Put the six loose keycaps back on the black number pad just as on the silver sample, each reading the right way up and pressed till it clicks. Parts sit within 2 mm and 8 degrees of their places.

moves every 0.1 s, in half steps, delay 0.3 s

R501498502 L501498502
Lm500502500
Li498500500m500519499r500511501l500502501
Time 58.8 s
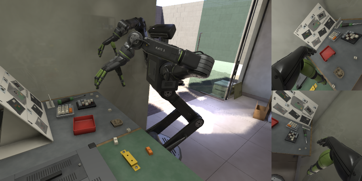C522 R450541510500600500403500477096t515488623i521606624m504606625r487607622l472604602e502485587 L472557407499600500597501524096t515512623i521394624m504394625r487393622l472396602e568532404

Li496500500m500544485r500542494l502524507
Li495500500m502556462r502564467l506554496
Lm502543456r503553448l507562468
Li498500500m502519467r502525453l504539454
Lr501504475l502513462
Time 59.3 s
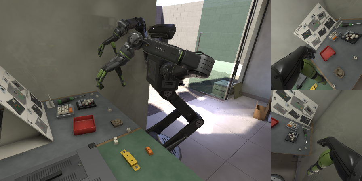C522 R450541510500600500403500477096t515488623i521606624m504606625r487607622l472604602e502485587 L472557407499600500597501524081t515512623i518394624m504437611r488435615l474421609e568532404

Lm500501494l500499484
Lt500499500i499501500m500500496r500500497l501500495
R502486499 L511498492t500489501i499511501l501500497
R504464491e486506496 L530496475500496500500t500488501
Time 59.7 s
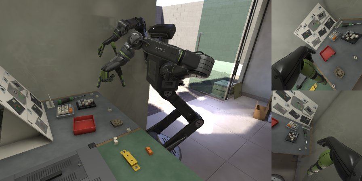C522 R450541510500600500403500477096t515488623i521606624m504606625r487607622l472604602e502485587 L472557407499600500597501524072t515512623i516395624m506456578r490460568l478461562e568532404

R508438480e472512490 L551496455500494500500t500486499i500515496l500500499
R507420471e465516480 L569496437497492499500t500488494i500513489
R507420471e466516470 L578496430499492498500t500487486i501514483
R507430474e472514465 L580496429499492498500t500489484i501511486
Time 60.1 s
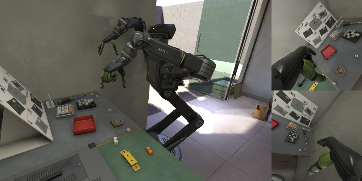C522 R451536508500600500403500477096t515488623i521606624m504606625r487607622l472604602e501485587 L477557403499600501597501526056t515502624i515405625m506456575r490460566l479461560e570535403

R504446482e481512467 L580496429499492498500t501490488i502510493
R503462489e489508474 L580496429498490496500t501488494i501510499
R503480496 L580500429498490496500t501490498i500505500
L582508428498492496500t501496499i501505500
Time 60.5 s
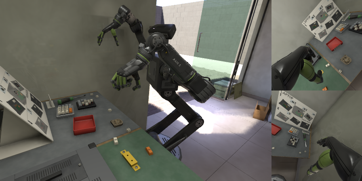C522 R453518501500600500403500477096t515488623i521606624m504606625r487607622l472604602e494489580 L496557386498600501595502532030t516485608i516424608m506456575r490460566l478461560e572562400

R501498502 L573532437498494496500e503552510
L559562449498494496500t500501500i500502500e519556515
L539586466e532564522
L519600485t500497500e540566529
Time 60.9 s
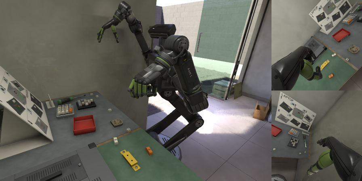C522 R453516500500600500403500477096t515488623i521606624m504606625r487607622l472604602e493489578 L512561370499600501593501538018t517477606i517432608m506456575r490460566l478461560e569574401

L507604496t500500499i500502500m500500499r500500499l500500499e538568534
L503604501m500500498r500499498e527570538
L501596502t500499500m500500499r500500499e518564538
L501584502m500500499
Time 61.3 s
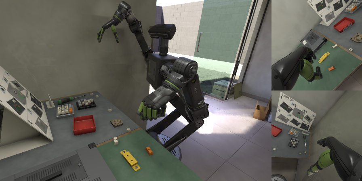C522 R453516500500600500403500477096t515488623i521606624m504606625r487607622l472604602e493490578 L517579365500600500592500539017t517476606i517432608m506456575r490460566l478461560e575585405

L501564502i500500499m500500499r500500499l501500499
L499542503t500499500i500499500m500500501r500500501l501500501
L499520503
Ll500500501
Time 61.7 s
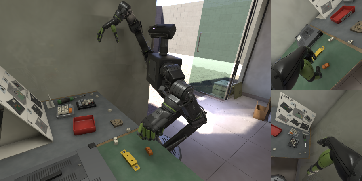C522 R453516500500600500403500477096t515488623i521606624m504606625r487607622l472604602e493489578 L518601365500600500592500540015t517475606i517434608m506456573r490460565l478461559e580600414

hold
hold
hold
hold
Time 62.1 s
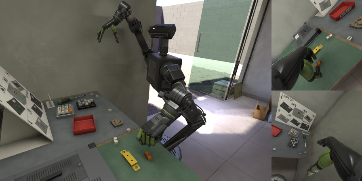C522 R453516500500600500403500477096t515488623i521606624m504606625r487607622l472604602e493489578 L518604365500600500592500540015t517474606i517433608m506456574r490460566l479461560e580602415

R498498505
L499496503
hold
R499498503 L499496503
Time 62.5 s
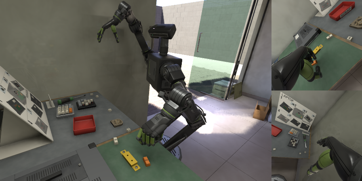C522 R453516500500600500403500477096t515488623i521606624m504606625r487607622l472604602e493489578 L518604365500600500592500540015t517474606i517433608m506456574r490460566l479461560e580602415

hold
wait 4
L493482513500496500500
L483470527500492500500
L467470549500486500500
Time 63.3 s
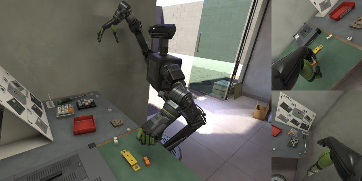C522 R453516500500600500403500477096t515488623i521606624m504606625r487607622l472604602e493489578 L518604366500600500592500540015t517474606i517433608m506456574r490460566l479461560e580602415

L452480568500480500500
L446488578498476501500
L445496581501476502500
L444502579501476502500e487490489
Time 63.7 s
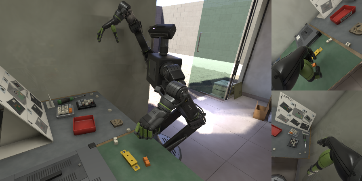C522 R453516500500600500403500477096t515488623i521606624m504606625r487607622l472604602e493489579 L513599373500600500588500547015t517474606i517433608m506456574r490460566l479461560e578601414

L449506574501478502500e500466479
L458512563501482502500e503466480
L467520549501486502500
L480522531501490502500
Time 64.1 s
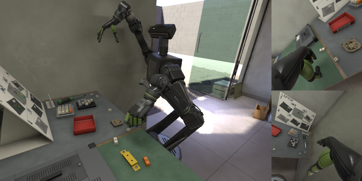C522 R453516500500600500403500477096t515488623i521606624m504606625r487607622l472604602e493489578 L500599390500600499578500562015t517474606i517433608m506456574r490460566l479461560e577598411

L491518514
L497510506
hold
L501498502500500500500
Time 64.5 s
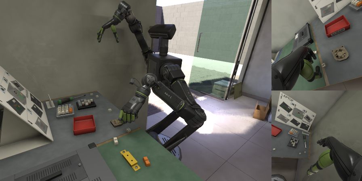C522 R453516500500600500403500477096t515488623i521606624m504606625r487607622l472604602e493490578 L494603398500600499572501570015t517474606i517433608m506456574r490460566l479461560e576596410

hold
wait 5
L499512503t500499500i500501499
L498526501m500500499r500500499l500500499
L500536500m501500500r500499500
